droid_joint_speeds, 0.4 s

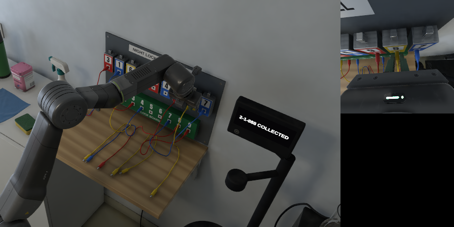R joints 43 37 44 11 67 -21, 558 -496 1074, 49 -22 -84, -40 -92 0, 14. Torso joints 321. Base. Camera -433 -445 1858, 76 1 -65, 11 -99 12

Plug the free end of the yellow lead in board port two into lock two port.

[0.00, -0.03, 0.01, 0.00, 0.04, 0.00, 0.81, 0.000, 0.000, 0.000, 0.000]
